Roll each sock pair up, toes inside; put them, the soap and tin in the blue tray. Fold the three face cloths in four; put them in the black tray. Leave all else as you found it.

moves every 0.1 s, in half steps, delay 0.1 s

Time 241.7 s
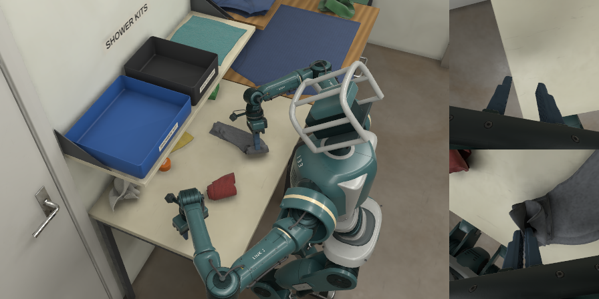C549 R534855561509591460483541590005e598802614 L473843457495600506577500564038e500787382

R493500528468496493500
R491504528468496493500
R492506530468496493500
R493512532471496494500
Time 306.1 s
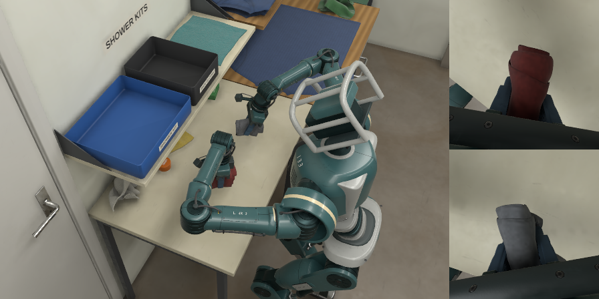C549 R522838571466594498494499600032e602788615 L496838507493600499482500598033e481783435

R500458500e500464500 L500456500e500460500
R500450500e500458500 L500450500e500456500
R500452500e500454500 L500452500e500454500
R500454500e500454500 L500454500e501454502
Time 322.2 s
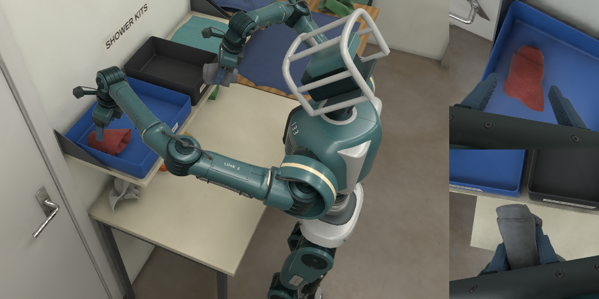C549 R495746542464593501505500600032e561720595 L411759499473596507524500597079e476724442

hold
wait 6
R489498496 L514496491
R476498491500502500500 L532492479
R463498482 L551488463500502500500
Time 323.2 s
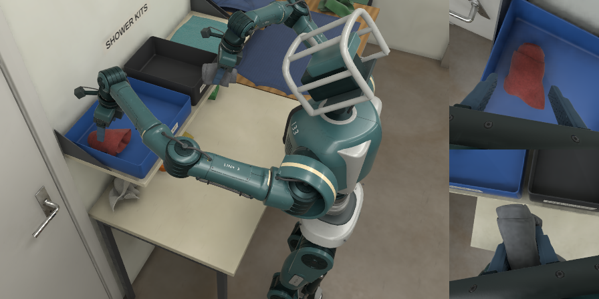C549 R495746542464593501505500600032e561720594 L412759498473596507524500597079e475724441

R455498479500504500500 L564486453500504500500
R450498479 L571484449500504500500
R446498479501504502500 L571484449500504500500
R441500477501504502500 L573490448500504500500e511490420
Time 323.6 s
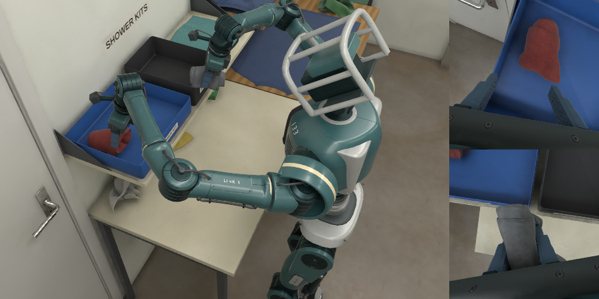C549 R484746537465593502507500600032e553719589 L426755488472596508526500596079e474723422

R437502474500506500500 L572494447500504500500e514498421
R432504472500506500500 L571500445500504500500e516504424
R429508471501506502500 L569506444500506500500e519508427
R427510472501508502500 L569506444500506500500
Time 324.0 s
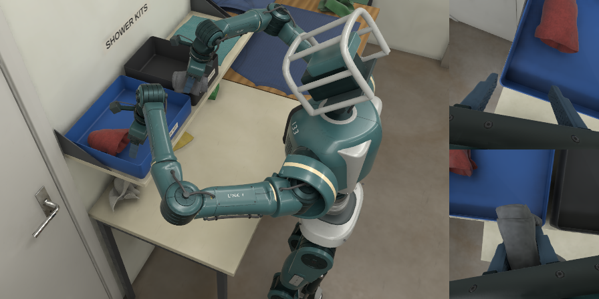C549 R470747532465594504511500599032e544718580 L441755477470595509529500596079e477723405

R426510473501508502500 L569508444500506500500
R424512474501506502500 L566514447501506502500
R423520472498506501500 L565524450501506502500
R425532476498508501500 L557536462501506502500
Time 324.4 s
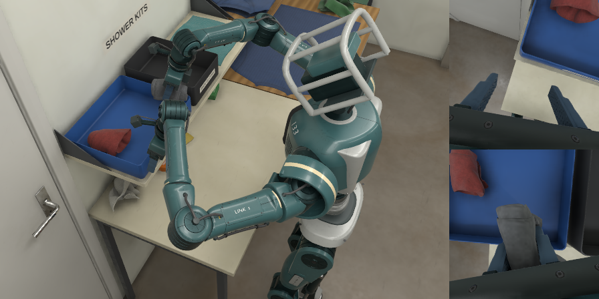C549 R455749526465594506516499599032e534718567 L455757465469594511533500594079e482726390

R427544477501508502500 L549550473501506502500
R431552479501506502500 L544558480501508502500
R437560483501504502500 L541562483502506504500
R455570488499504503500 L534566493502506504500
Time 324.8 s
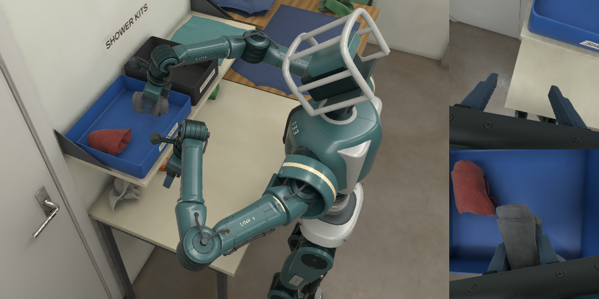C549 R441758522466594508521499598032e525723551 L465766460467594513537501593079e487731380

R472578493 L527568501504506503500
R484568499 L518556505504506503500e507514492
R491550500 L511540504
R496526500 L505520502501502502500
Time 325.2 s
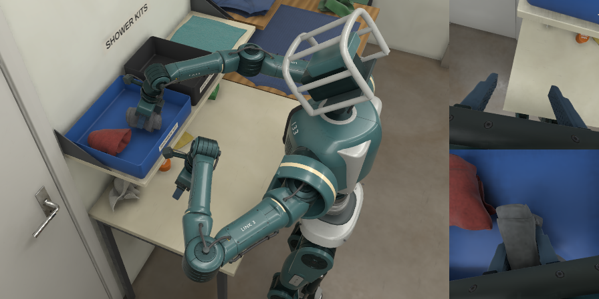C549 R434774520465593508522500597032e522731545 L471781460465592516542500591079e490736376

L503508501
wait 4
R500498500
hold
hold
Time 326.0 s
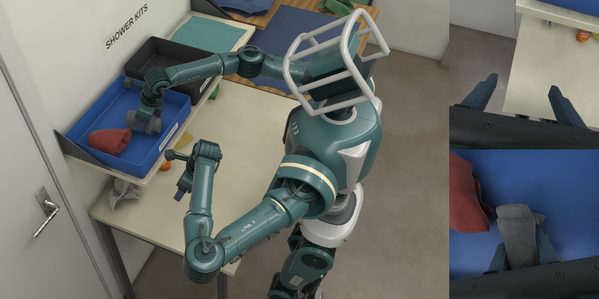C549 R434776520465593508522500597032e522732545 L471782460465592516542500591079e490737376

hold
R500502500
R500506500
R499512498
R501514497
R501514497
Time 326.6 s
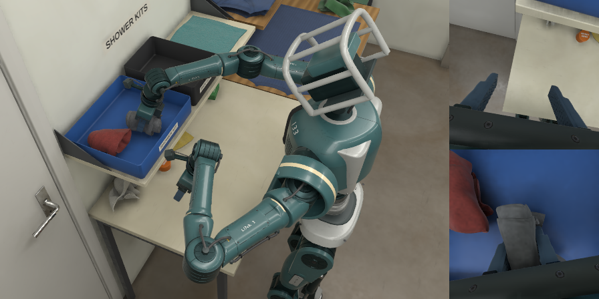C549 R434777520465593508522500597032e522733545 L471782460465592516542500591079e490737376

R500510500499500498500
hold
hold
hold
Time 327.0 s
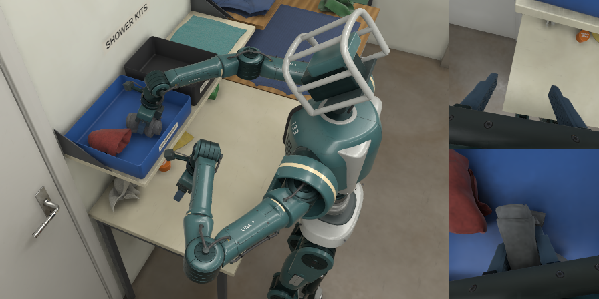C549 R434779520465593508522500597032e522734545 L471782460465592516542500591079e490737376

hold
R500502500
hold
R500502500
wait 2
R501502502500500500540
R502502504500500500540
R500500504500500500540
R499500503500500500540
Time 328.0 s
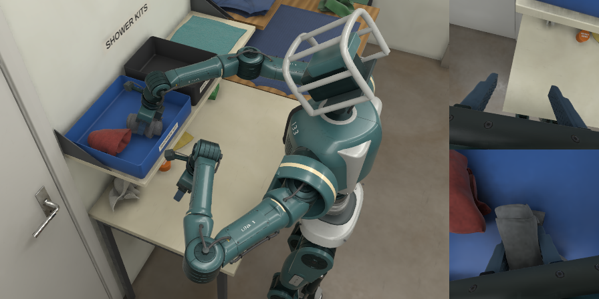C549 R434779520465594508522500597041e522734545 L471782460465592516542500591079e490737376

R501500502500500500540
R501500502500500500533
R500500504
hold
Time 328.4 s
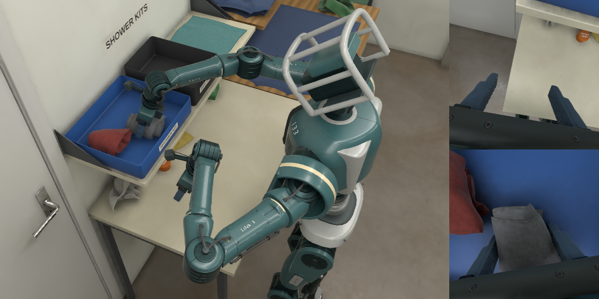C549 R434779521465594508522500597077e522734546 L471782460465592516542500591079e490737376

R501500502
hold
hold
hold
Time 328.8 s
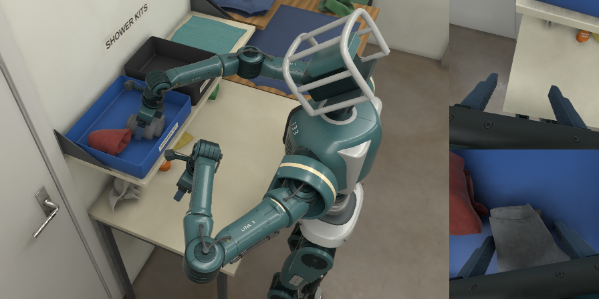C549 R434779521466594508522500597092e522734546 L471782460465592516542500591079e490737376

R498480501
R498458501
R505434502501500502500
R513420505503498505500
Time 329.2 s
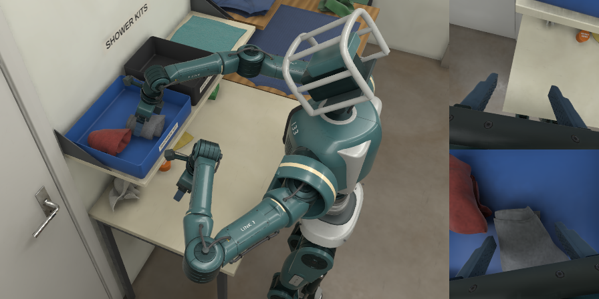C549 R434775521466594508522500597092e522732545 L471782460465592516542500591079e490737376

R529416511502500508500
R544424515502500508500
R563444521502500508500
R576464526502502508500
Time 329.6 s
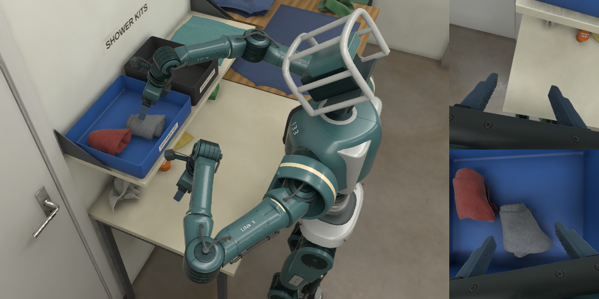C549 R441757523460591509522500598092e526723553 L471782460465592516542500591079e490737376

R585478531503502505500
R586484533502502504500
R586484533502502504500
R586486533503502505500
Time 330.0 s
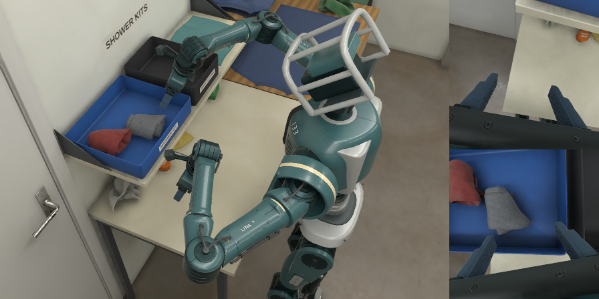C549 R456752529456589511523500597092e536719571 L471782460465592516542500591079e490737376

R585488535501504506500
R583492541501504506500
R579498547502504504500
R575504553503504505500
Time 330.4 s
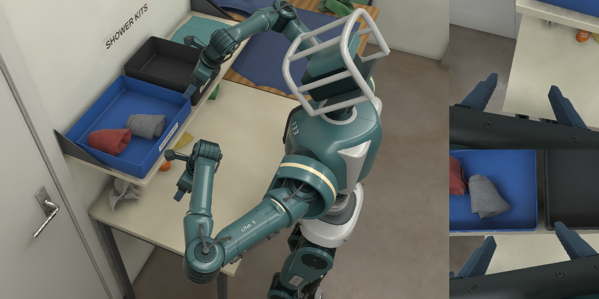C549 R476749538450586513525500597092e549718585 L471782460465592516542500591079e490737376

R572510559503504505500e578510554
R569512563503504505500
R567514564503504505500
R565516564501504506500
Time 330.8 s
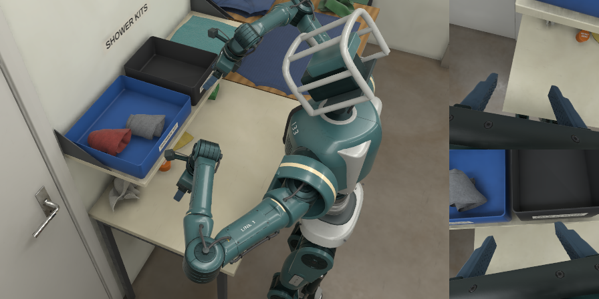C549 R491751550447583516528500596092e565720597 L471782460465592516542500591079e490737376

R565516564501504506500
R564514563503504505500
R561518564503504505500
R555524567503504505500
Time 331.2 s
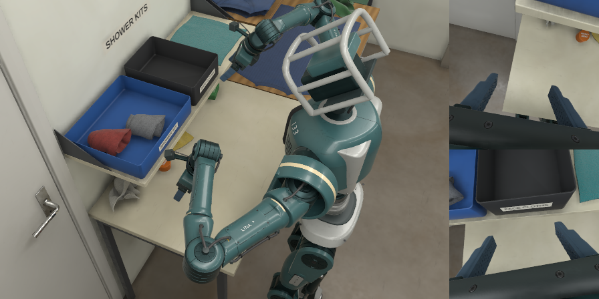C549 R505754564443580518531500595092e585728605 L471782460465592516542500591079e490737376

R548532570503502505500
R542540571503502507500
R534546573503502505500
R529548572503502505500
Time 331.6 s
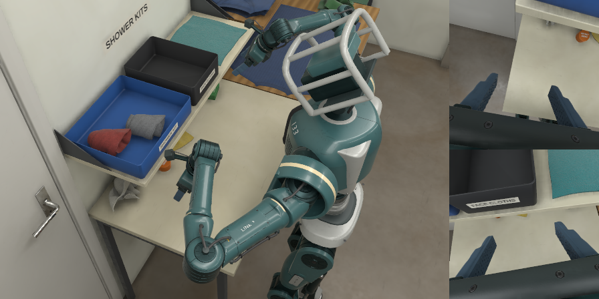C549 R515761579439577521533500595092e608737606 L471782460465592516542500591079e490737376

R527550571501504506500
R527550571501504506500
R527550571503502505500
R526548570503502505500
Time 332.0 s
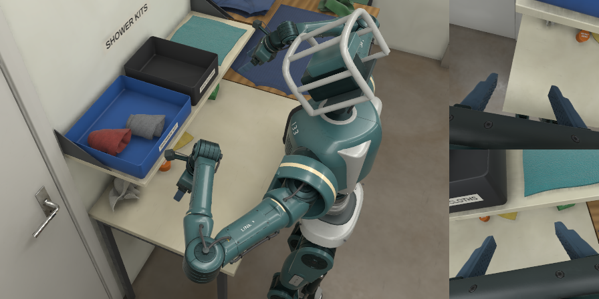C549 R521772594437574523534500594092e626742602 L471782460465592516542500591079e490737376

R522540556503502505500
R515528542502502504500
R507514521
hold
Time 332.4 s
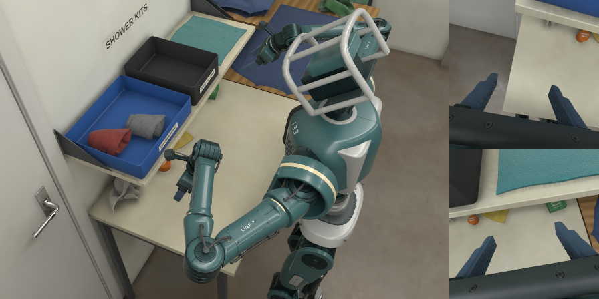C549 R525779605435572525535500594092e636743597 L471782460465592516542500591079e490737376

R500500500
hold
R500502500e502508499
R500506500e502512499 L500506500
R500514500e502518499 L500514500
R500524500e500526500 L500526500e500520500
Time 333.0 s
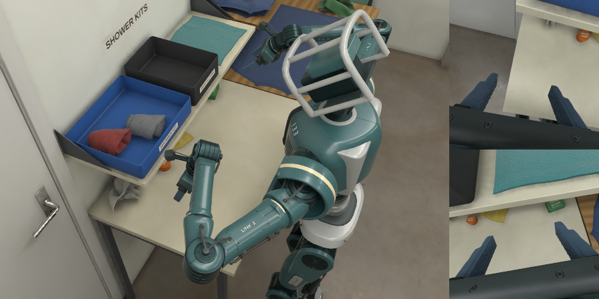C549 R526781606435572525535500594092e636745597 L471783460465592516542500591079e490738376

R500538500e500538500 L500538500e500532500
R498546501e502544499 L500546500e500542500
R500554500e502544499 L500554500e500548500
R500550500e502542499 L500552500e500546500
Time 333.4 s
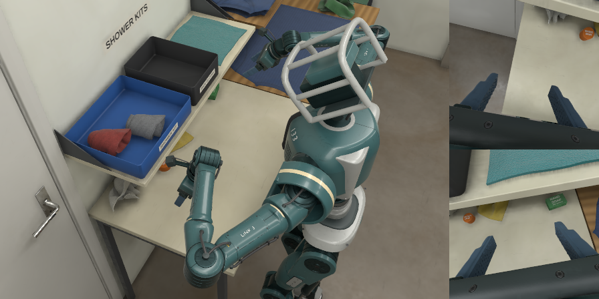C549 R526788606435572525535500594092e636752597 L471791460465592516542500591079e490744376

R499546498e502542499 L502546499e500544500
R500540500e500538500 L500538500e500540500
R500536500e502536499 L500534500e500536500
R500532500e502536499 L500532500e500534500
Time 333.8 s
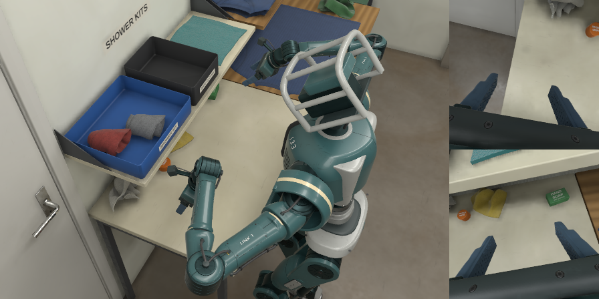C549 R526797606435572525535500594092e636761597 L471800460465592516542500591079e490754376

R500532500e502534499 L500534500e500534500
R500532500e502532499 L500534500e500532500
R500532500e502530499 L500530500e501532502
R500536500e502536499 L500536500e500536500
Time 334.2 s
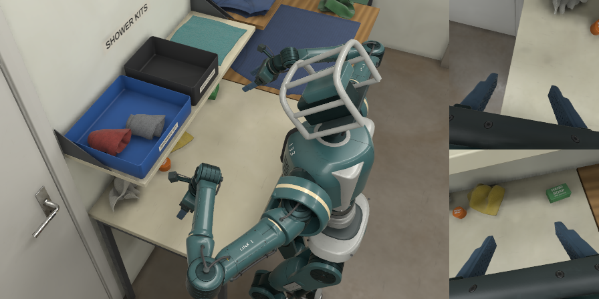C549 R526805606435572525535500594092e636768597 L471808460465592516542500591079e490761376

R500536500e500538500 L500536500e500536500
R498534501e502536499 L500534500e500534500
R500532500e502532499 L500530500e500532500
R500528500e502530499 L500530500e501530502
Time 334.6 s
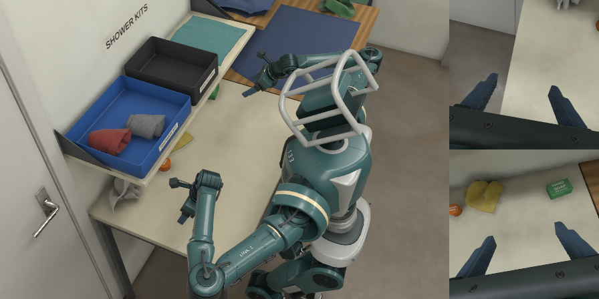C549 R526812606435572525535500594092e636775597 L471814460465592516542500591079e490768376

R500532500e502534499 L499534498e502534499
R500538500e502538499 L500536500e500538500
R500536500e502536499 L500536500e500536500
R500532500e502532499 L500532500e500532500
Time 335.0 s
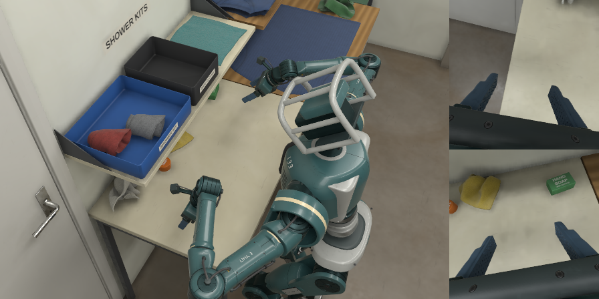C549 R526819606435572525535500594092e636783597 L471821460465592516542500591079e490776376

R500530500e502530499 L500530500e500530500
R500528500e502528499 L500528500e501530502
R500532500e502534499 L500532500e500532500
R499532498e500536500 L500530500e500532500
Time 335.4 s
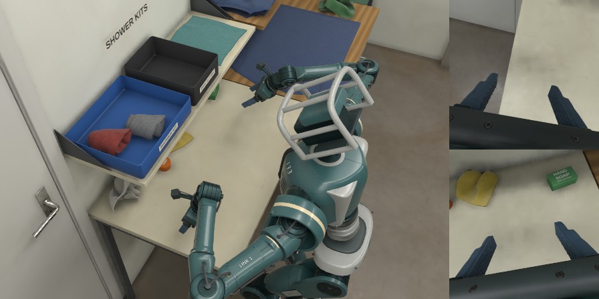C549 R526826606435572525535500594092e636789597 L471829460465592516542500591079e490782376

R500522500e500532500 L500522500e501528502
R500512500e500520500 L500512500e501516502
Le500508500
hold
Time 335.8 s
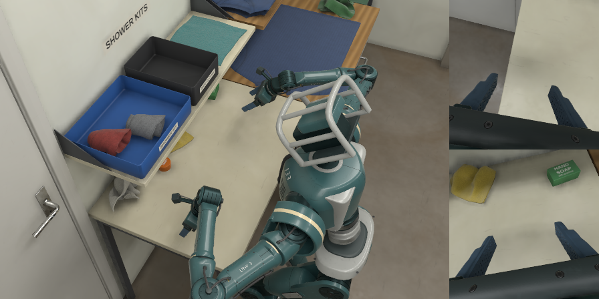C549 R526832606435572525535500594092e636796597 L471834460465592516542500591079e490788376

hold
hold
R495506509501500502518 L499508516500502500500
R490514520 L496516535501504502500
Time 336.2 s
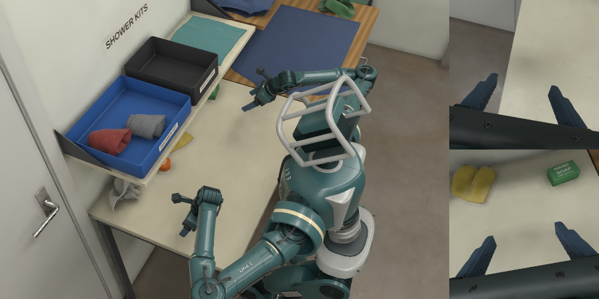C549 R526831606435572525535500594092e636795597 L471833460465592516542500591079e490788376

R482522533 L491526557501504502500
R477526541499500503500 L488530569502506504500
R477530546 L490534578503508505500
R477530546501498502500 L490534578503508505500
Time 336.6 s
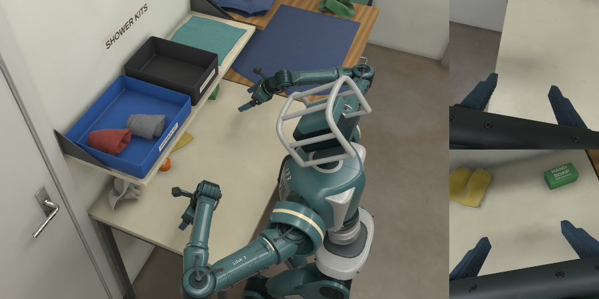C549 R522835612434571525535500594110e633795598 L469838471464592518545500589079e483789386

R477530546501498502500 L490532578504508503500e469508570
R475530547501500502500 L490532578504508503500e473510570
R475528547502500504500 L488532578503508505500e477512573
R475528545 L486532579503508505500
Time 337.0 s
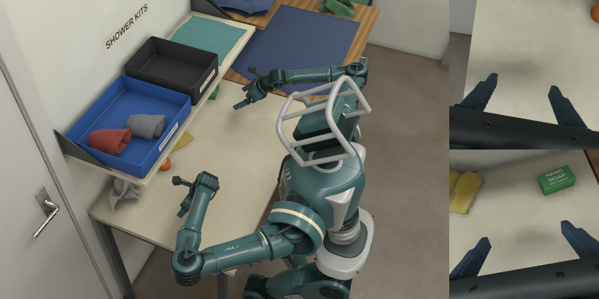C549 R518841620433571524534500594110e628795601 L467844485463590521549500587079e476791402

R473526546 L484526578504506505500
R469520547501500502500 L479522578504506503500
R467518548501498502500 L475518578502506504500
R466516551501498502500 L470514578502508504500
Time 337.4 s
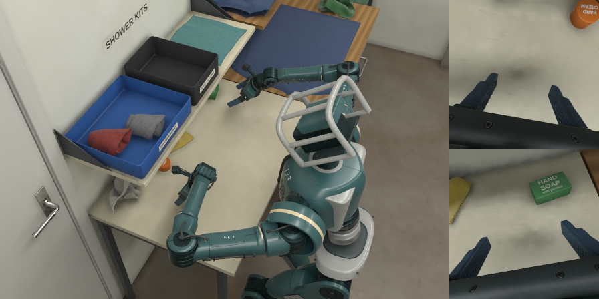C549 R512847630432569524534500594110e621796604 L464851502461589525554500584079e472794417

R466512551502498504500 L467510577
R464508550 L466506578503506501500
R464510550 L466506578503506501500
R462510551501498502500 L465506576503506501500
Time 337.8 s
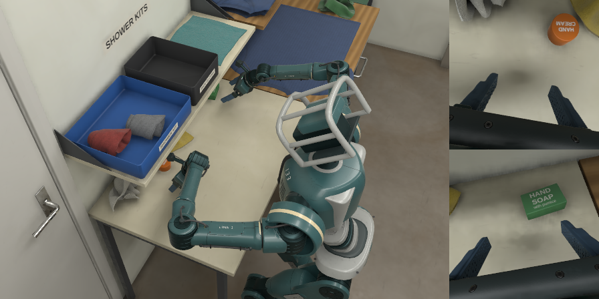C549 R504850642431568523532500595110e612797606 L456854521461588527558500582079e472796432

R464510550e446500507 L465506576502506504500
R466510549502500504500e444506504 L467506575502506504500
R470504540502500504500e454510501 L471504562503506501500
R480508527 L479500545
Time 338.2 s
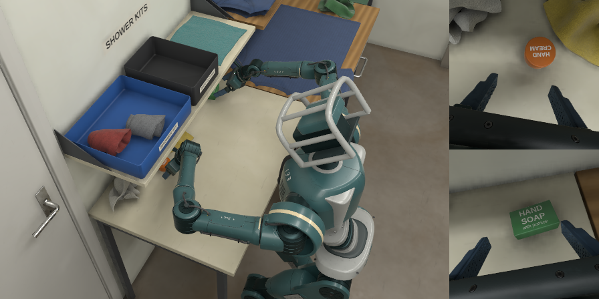C549 R497852651430567523531500595110e600798607 L450855535461587529561501579079e475799447

R489504514 L489502523
hold
hold
hold
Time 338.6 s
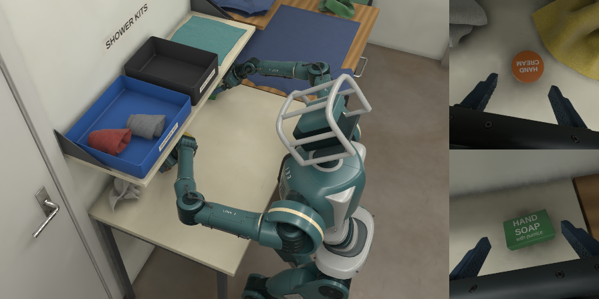C549 R493853656429567523531500595110e595799607 L446856543462587531563500578079e476799452

R497506504500498500500 L495504504
R494512505 L491510509
R488522508500496500500 L485516516
R484526508500494500500 L482518517501500502500
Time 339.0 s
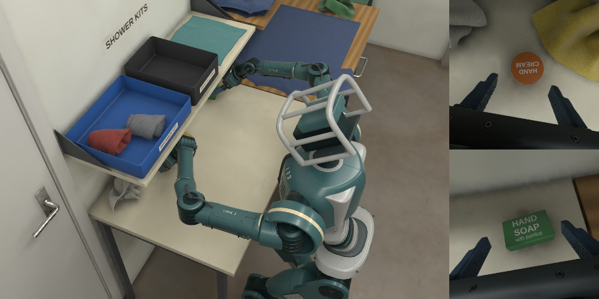C549 R493854657429567522530500595110e594800607 L446856544461587531563500578079e477799453

R483528510500494500500 L480522518
R483528510502496499500 L480524518
R482528508 L482522517
R479526507500498500500 L483520515
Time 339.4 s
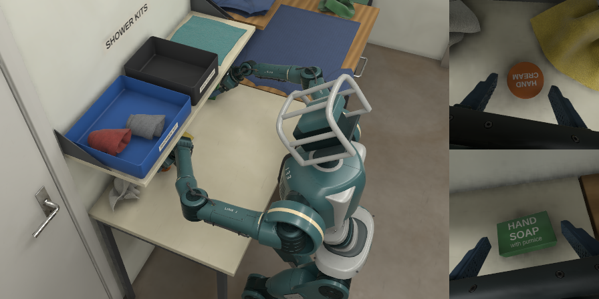C549 R489859659428567519526500596110e588804606 L442860547461587531562500578079e479802458

R483522506 L485518511
R486516504 L489514510
R495508503
L498502501
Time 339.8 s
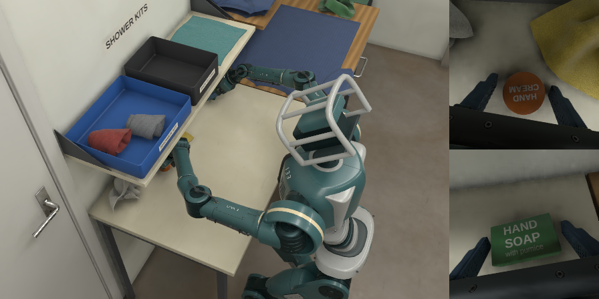C549 R485865660428567519525500597110e582808604 L438865550461587531562500578079e482805463

hold
hold
R500500500500500500496 L499500498500500500496
hold
L500500500
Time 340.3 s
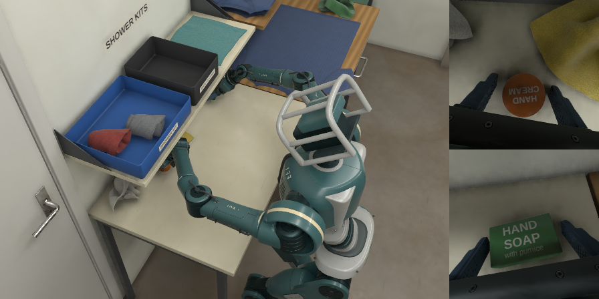C549 R485865660428567519525500597110e581808604 L438865550461587531562500578079e482805463

R500500500500500500496 L501500502500502500496
hold
R500500500500500500496 L500500500500500500496
hold
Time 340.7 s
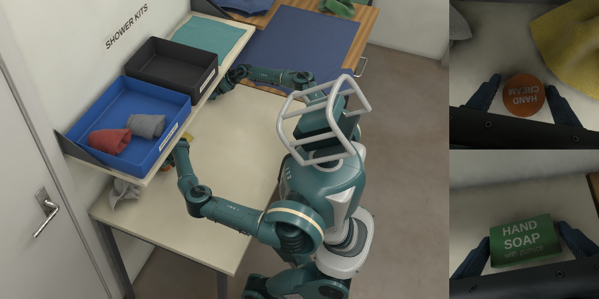C549 R485865660428567519525500597102e581808604 L438865550461586532563500577071e482805463

R500500500500500500496 L500500500500500500496
hold
R500500500500500500496 L500500500500500500496
hold
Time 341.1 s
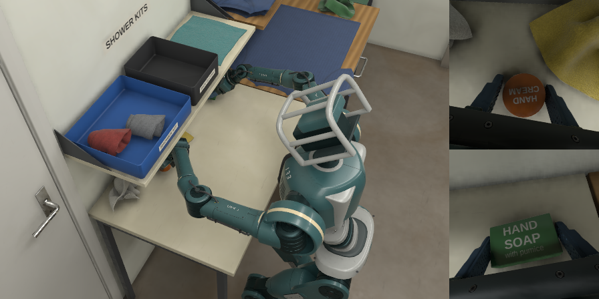C549 R485865660428567519525500597094e581808604 L438865550461586532563500578063e482805463

R500500500500500500496 L500500500500500500496
hold
L500500500500500500496
hold
hold
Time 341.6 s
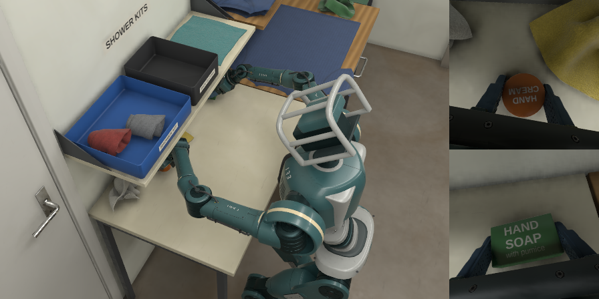C549 R485865660428567519525500597090e581808604 L438865550461586532563500578055e482805463

L500500500500500500506
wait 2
R508484494 L508486489500498500500
R518468483500502500500 L519472478500496500500
R531456463500502500500 L530464455500494500500
R542460443 L541468437499494498500
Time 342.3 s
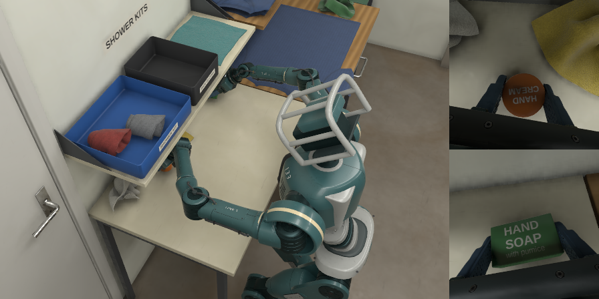C549 R488861658428567520526500597090e585806605 L440861547460586531562500579055e480803459

R546466432 L544474424499492498500
R545472426 L544480420497492499500
R545476426499498498500 L544484420497492499500
R545476426 L546484419499492498500
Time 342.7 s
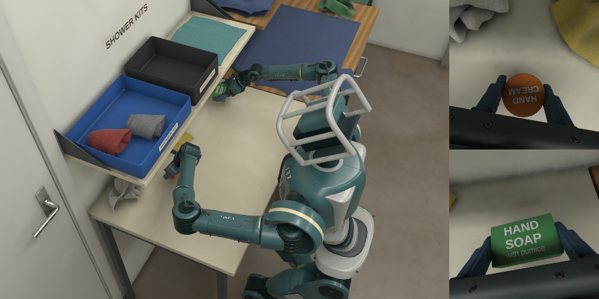C549 R497854643428567520526500596090e602798607 L450856531459587528557500582055e474798444

R543474427499500498500 L544482420499492498500
R542474425499500498500 L543480418499492498500
R538470425 L542476419496492497500
R534466422499500498500 L537470423496492497500
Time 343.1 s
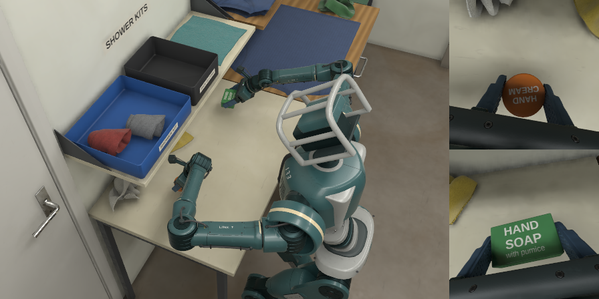C549 R506849628429568520526499596090e616795605 L459852514458587526552500585055e472795428

R526462419 L532462426499490498500
R521460417499498498500 L526460428499490498500
R517458419499498498500 L523456430498490496500
R516458420 L522454433496490497500
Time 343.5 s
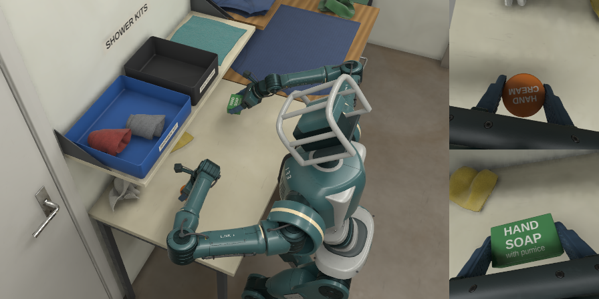C549 R512841611430568519526500597090e625794602 L466844499457588523547500588055e472790415

R515458418499500498500 L522452434496490497500
R513456419 L521452435498490496500
R508452423499498498500 L516448440498490496500
R503450426498498496500 L510440447498490496500
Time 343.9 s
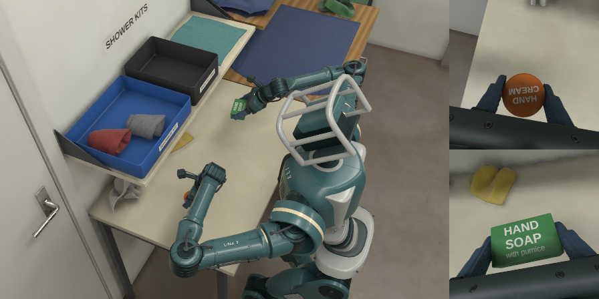C549 R515832594430569519526500596090e626793602 L471834485458589519540500592055e475786403

R495446427500498496500 L505432454499490498500
R490444432 L502430462497490499500
R490452445499498498500e450482512 L502442471497492499500
R491464462499498498500e462482509 L500458480499494498500
